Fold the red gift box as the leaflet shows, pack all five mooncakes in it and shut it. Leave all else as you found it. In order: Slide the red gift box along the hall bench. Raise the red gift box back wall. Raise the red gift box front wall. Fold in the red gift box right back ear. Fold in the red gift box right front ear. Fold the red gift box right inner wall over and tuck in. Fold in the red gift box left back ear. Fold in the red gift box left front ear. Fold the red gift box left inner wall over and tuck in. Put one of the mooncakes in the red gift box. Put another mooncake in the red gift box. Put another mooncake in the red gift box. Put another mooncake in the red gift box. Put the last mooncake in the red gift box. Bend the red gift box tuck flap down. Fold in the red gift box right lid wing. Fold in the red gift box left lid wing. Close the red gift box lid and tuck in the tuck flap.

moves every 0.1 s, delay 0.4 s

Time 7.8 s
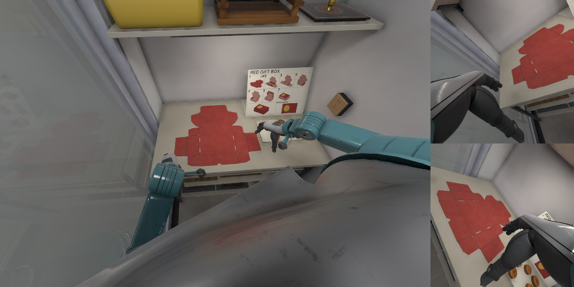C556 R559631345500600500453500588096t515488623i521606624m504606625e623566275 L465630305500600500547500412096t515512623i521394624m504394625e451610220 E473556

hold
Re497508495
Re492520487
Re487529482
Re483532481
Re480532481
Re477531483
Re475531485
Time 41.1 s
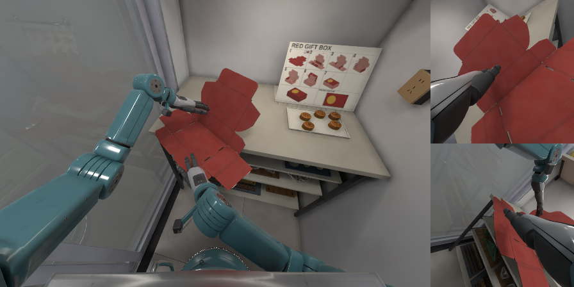C550 R486621304492597523468476591029t556604575i527643597m505653602e558612242 L474603367500600500425500434029t555396575i527357597m505347602e430579291 E500550

Lt530550524i496508507m499509506
Lt513583537i495511509m499515506
Lt471602534i496510507m499515503
Lt433592515m500513501
Lt441561497
Lt466529490
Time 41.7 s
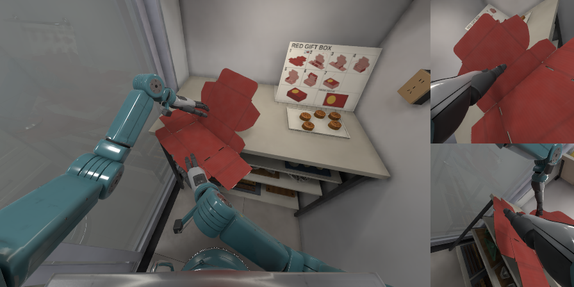C550 R486621304492597523468476591029t556604575i527643597m505653602e558612242 L474604367500600500425500434042t574412582i525360600m505350604e430579291 E500550

Lt488514491
Lt497506494
Lt498503496
Re504499508
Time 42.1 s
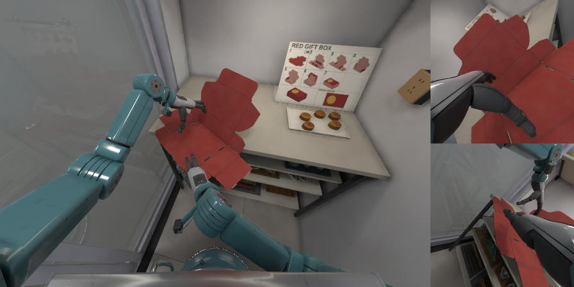C550 R486621304492597523468476591029t556604575i527643597m505653602e558612242 L474604367500600500425500434096t528523616i521370607m504368608e430579291 E500550

Re512496522 Lt499501499
Re518492534
Re518489539
Re516486540
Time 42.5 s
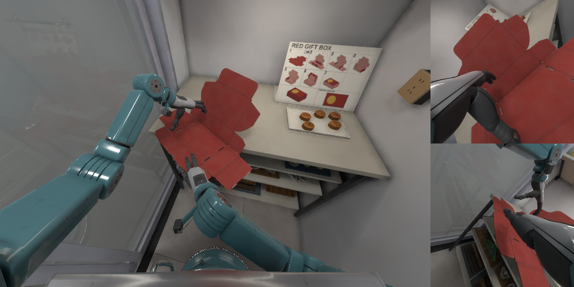C550 R486621304492597523468476591029t556604575i527643597m505653602e558612242 L474604367500600500425500434096t517536607i521370607m504369609e430579291 E500550

Re514483540
Re512480538
Re510478537
Re507476536
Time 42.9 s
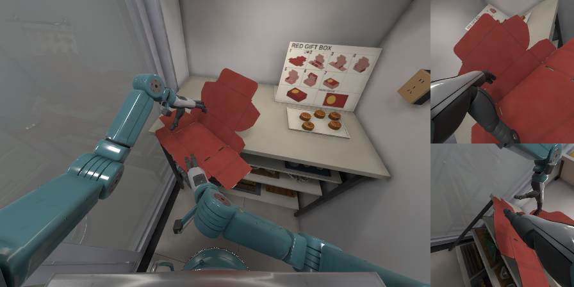C550 R486621304492597523468475591029t556604575i527643597m505653602e564609254 L474604367500600500425500434096t516536606i521370607m504369609e430579291 E500550

Re505474534
Re502475529
hold
hold
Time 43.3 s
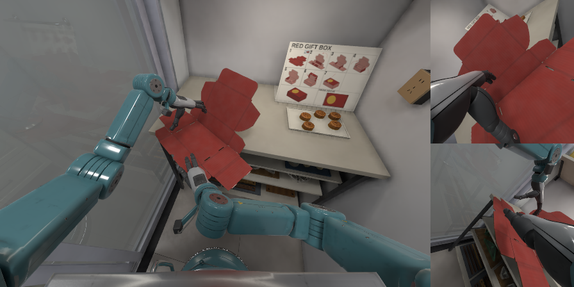C550 R486621304492597523468475591029t556604575i527643597m505653602e569601270 L474603367500600500425500434096t516537606i521370607m504369609e430579291 E500550

R500500500
hold
hold
R494504498500498500500 L502503500t500495505i500505505m500506505
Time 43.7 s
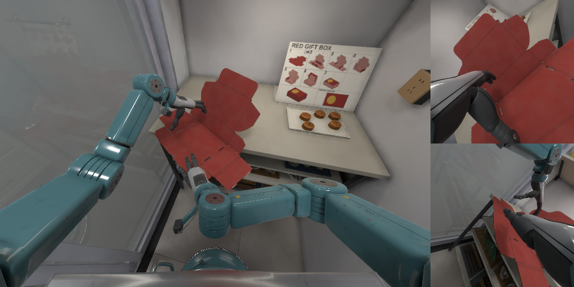C550 R486621304492597523468475591029t556604575i527643597m505653602e570592282 L474603367500600500425500434096t516537606i521370607m504369609e430579291 E500550

R488508495501496500500 L503506500t500489509i500511509m500512509e497500500
R486510494501495501500 L504507499t500488509i500512510m500513510e495499500
R486510494501494501500 L504507500t500490507i500513509m500513509e496499500
R487510494501495501500 L505507500t500493504i500513508m500513508
R486510494502495501500e493500500 L504507499i500513507m500513506
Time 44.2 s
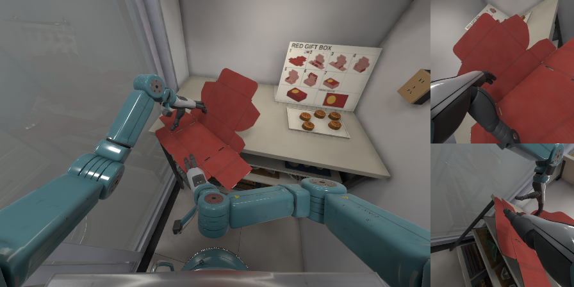C550 R484622304492597523466476591029t556604575i527643597m505653602e570592281 L475604367500600500425500434096t515534609i521372609m504372611e430579290 E500550

R485509494502495501500 L504507499t500496502i500511506m500513504
R486510495501495501500 L505507500t500496503i500511504m500512502
R488511495501495501500 L505508500t500493504i500510502m500511501
R489512497501496501500 L504507499t500492504i500509501m500512500
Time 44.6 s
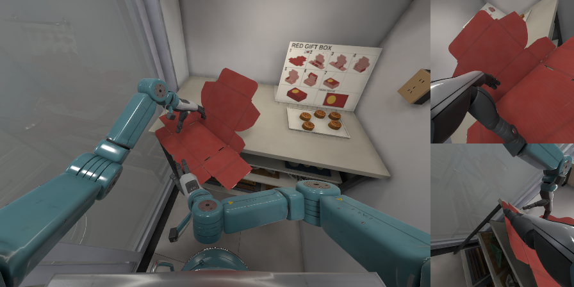C550 R479627301489596524459474588029t556604575i527643597m505653602e567593280 L477607367500600500425500434096t516522618i521388621m504389623e429579290 E500550

R491515499502498501500 L504507499t500490504i500511500m500511500
R493518501502500501500 L504507500t500488503i500510500m500511500
R495520503502502501500 L504507500t500489502i500510500m500512500
R496519504502502502500e495505495 L505507500t500490500i500510500m500512500
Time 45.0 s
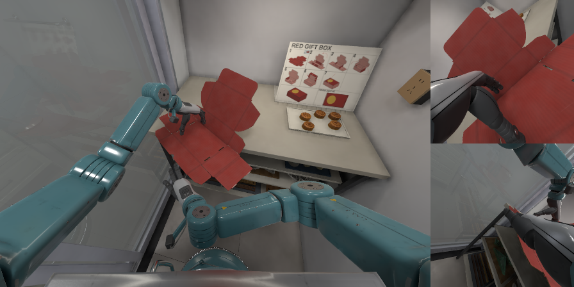C550 R473631299486596525453471584029t556604575i527643597m505653602e564594280 L479610366500600500425500434096t515516621i521402626m504404626e430580290 E500550

R498517505502503502500e496503496 L505507501t500490500i500510500m500512500
R501513507502504501500 L505507504t500491499i500511499m500513499
R504507508501507500500 L505506505t500490500i500512500m500513500
R506503510500509500500 L505506505t500490500i500513500m500505500
